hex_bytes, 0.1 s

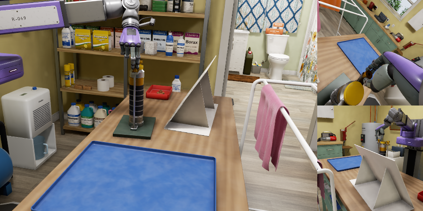R -78 218 1036, 1 100 1, 12 1 -99, 19, tips 16 30 122, 24 64 123, 6 64 123, -8 28 66, -16 31 57. Base. Camera 503, 2 34 94, 100 -5 0

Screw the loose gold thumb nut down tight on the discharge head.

8008008008077FF975F4A800800800800800800800800800800800800800800800800800800
